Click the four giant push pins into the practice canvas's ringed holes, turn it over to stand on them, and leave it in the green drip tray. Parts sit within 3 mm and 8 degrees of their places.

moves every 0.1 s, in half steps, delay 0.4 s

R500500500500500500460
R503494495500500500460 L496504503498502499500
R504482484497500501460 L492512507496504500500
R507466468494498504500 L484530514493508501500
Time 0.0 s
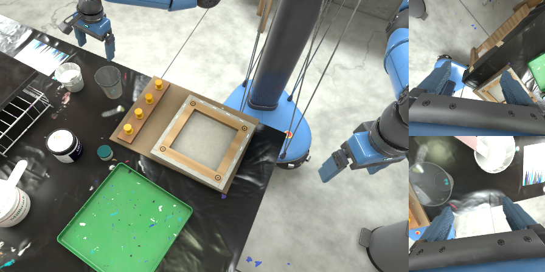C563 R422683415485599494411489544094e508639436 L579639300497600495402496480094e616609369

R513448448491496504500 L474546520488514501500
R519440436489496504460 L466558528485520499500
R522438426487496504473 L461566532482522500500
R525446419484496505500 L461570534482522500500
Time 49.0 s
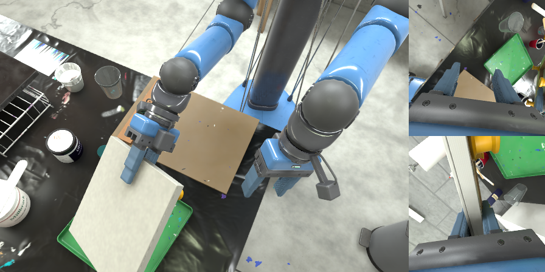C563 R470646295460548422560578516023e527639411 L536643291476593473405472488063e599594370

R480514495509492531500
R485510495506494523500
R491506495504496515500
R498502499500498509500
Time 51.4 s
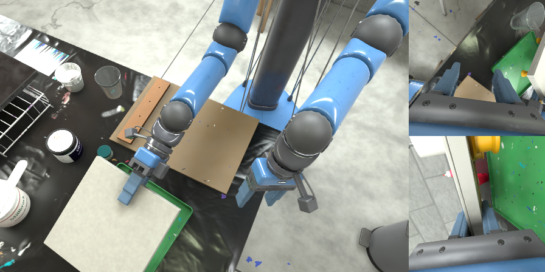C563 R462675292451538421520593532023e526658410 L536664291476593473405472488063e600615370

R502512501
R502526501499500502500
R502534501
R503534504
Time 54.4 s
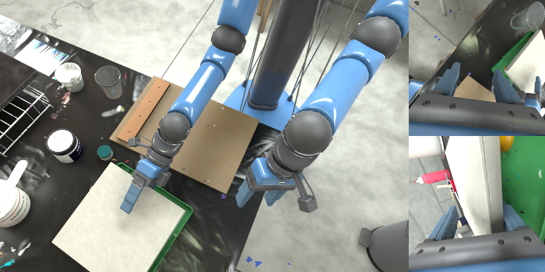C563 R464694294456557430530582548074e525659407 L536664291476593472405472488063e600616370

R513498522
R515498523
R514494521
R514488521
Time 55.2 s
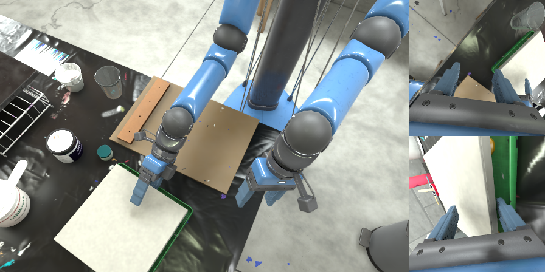C563 R468698302461567437535575557074e526660410 L536664291476593473405472488063e600616370

R525472539
R524452537
R519448530
R512460520
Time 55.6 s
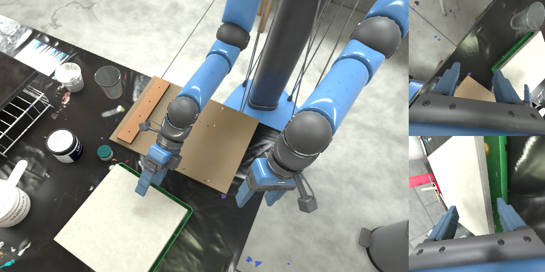C563 R472694308461567437535575557074e529662415 L536664291476593473405472488063e600616370

R506476510
R503490504
hold
hold
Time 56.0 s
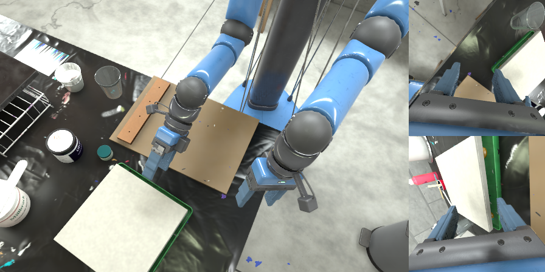C563 R477684315460567437535575557074e533665422 L536664291476593472405472488063e600616370

hold
hold
hold
hold
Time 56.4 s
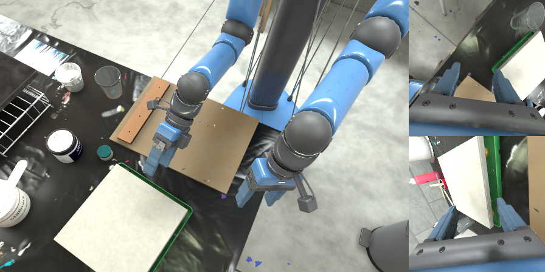C563 R477682316461567437535574557074e533665423 L536664291476593473405472488063e600616370

hold
hold
hold
hold
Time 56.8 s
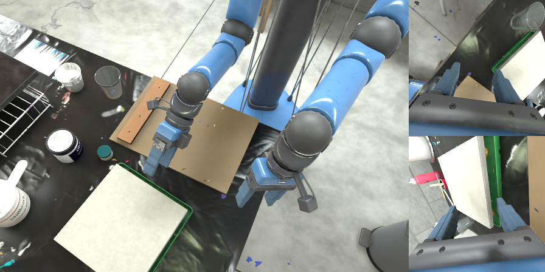C563 R477682316461567437535575557074e533665423 L536664291476593472405472488063e600616370

hold
hold
hold
hold
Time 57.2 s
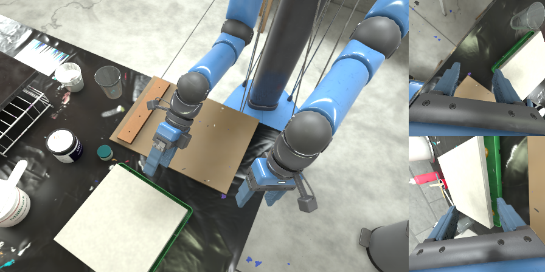C563 R477682316461567437535575557074e533665423 L536664291476593473405472488063e600616370

done
